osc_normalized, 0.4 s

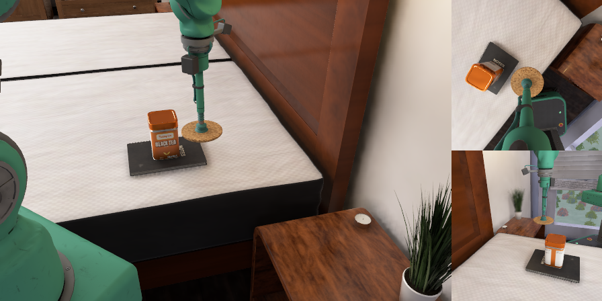R 620 81 190, 0 -1 -100, 0 -100 1, 0. Camera -56 -382 674, 72 42 -55, 51 -86 0

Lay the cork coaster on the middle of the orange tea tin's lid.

[0.122, 0.570, 0.084, 0.000, 0.000, 0.000, 1.00]
